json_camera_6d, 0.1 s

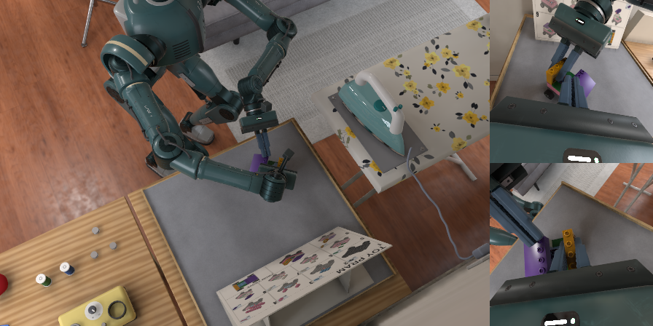R 107 15 1445, 16 -25 95, 97 23 -10, 15. L 64 -31 1428, 23 97 3, -96 23 -12, 3. Base. Camera 1391, 1 -44 -90
{"right": {"position": [0.107, 0.015, 1.445], "rotation": [0.197, -0.940, -0.280, 0.967, 0.233, -0.100], "gripper": 0.015}, "left": {"position": [0.064, -0.031, 1.428], "rotation": [0.127, 0.005, -0.992, -0.965, 0.233, -0.123], "gripper": 0.003}, "base": [0.000, 0.000, 0.000]}

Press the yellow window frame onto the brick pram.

{"right": {"position": [0.107, 0.017, 1.451], "rotation": [0.198, -0.939, -0.281, 0.968, 0.233, -0.097], "gripper": 0.000}, "left": {"position": [0.065, -0.029, 1.433], "rotation": [0.132, 0.017, -0.991, -0.964, 0.234, -0.124], "gripper": 0.007}, "base": [0.000, 0.000, 0.000]}
